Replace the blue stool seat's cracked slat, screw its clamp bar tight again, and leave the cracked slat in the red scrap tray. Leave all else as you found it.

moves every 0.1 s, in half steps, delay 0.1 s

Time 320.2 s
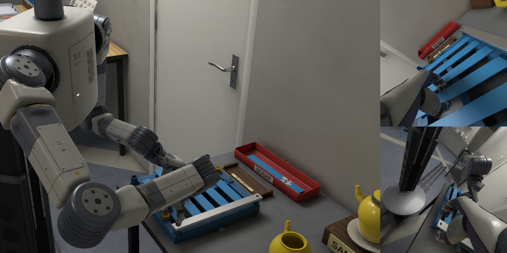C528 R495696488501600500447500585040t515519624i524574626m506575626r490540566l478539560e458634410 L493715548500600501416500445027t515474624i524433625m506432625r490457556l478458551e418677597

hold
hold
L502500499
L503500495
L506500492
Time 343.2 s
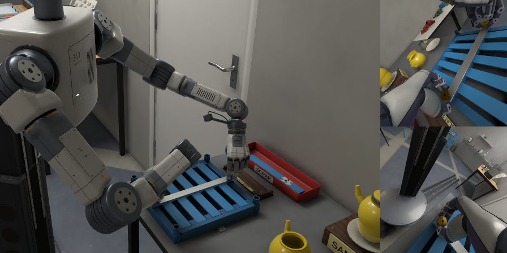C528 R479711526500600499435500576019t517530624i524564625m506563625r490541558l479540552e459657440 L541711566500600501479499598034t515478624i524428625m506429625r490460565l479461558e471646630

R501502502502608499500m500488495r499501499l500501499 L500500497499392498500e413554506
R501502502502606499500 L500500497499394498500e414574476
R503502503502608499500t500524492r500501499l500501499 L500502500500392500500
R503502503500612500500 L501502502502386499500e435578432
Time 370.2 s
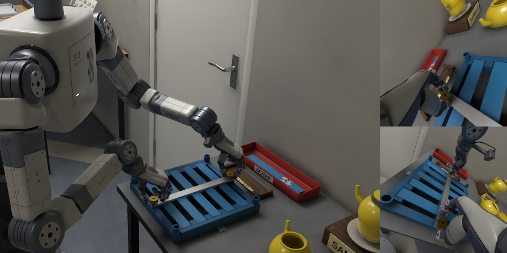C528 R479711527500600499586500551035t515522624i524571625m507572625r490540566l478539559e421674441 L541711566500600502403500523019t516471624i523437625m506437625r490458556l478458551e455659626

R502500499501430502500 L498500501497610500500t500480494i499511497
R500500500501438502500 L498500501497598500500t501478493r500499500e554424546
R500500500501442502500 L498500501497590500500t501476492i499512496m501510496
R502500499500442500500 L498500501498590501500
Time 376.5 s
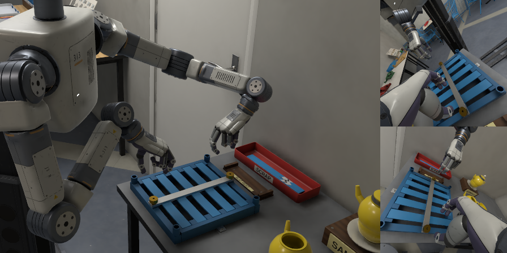C528 R479684527500600500598500519050t515514624i524579625m506579625r490540566l479539559e423678457 L534684564500600499586501551051t515486624i524420625m507420625r490460566l478460559e491632618

R502500499
hold
hold
hold
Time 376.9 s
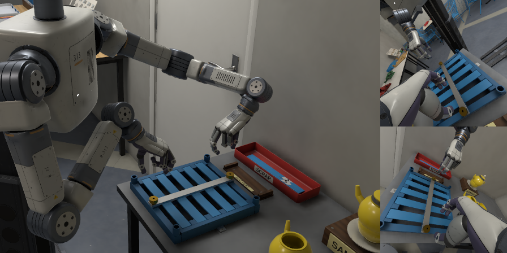C528 R479684527500600500598500519050t515514624i524579625m506579625r490540566l479539559e424678457 L534684564500600499586501551051t515486624i524420625m507420625r490460566l478460559e491633618

hold
hold
hold
hold
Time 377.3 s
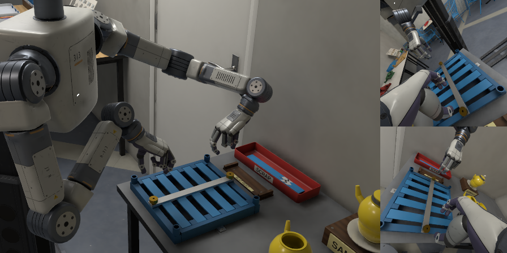C528 R479684527500600500598500519050t515514624i524579625m506579625r490540566l479539559e424678457 L534684564500600499586501551051t515486624i524420625m507420625r490460566l478460559e491633618

hold
hold
hold
hold
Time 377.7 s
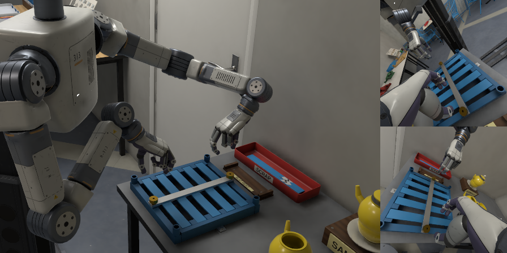C528 R479684527500600500598500519050t515514624i524579625m506579625r490540566l479539559e424678457 L534684564500600499586501551051t515486624i524420625m507420625r490460566l478460559e491633618

done
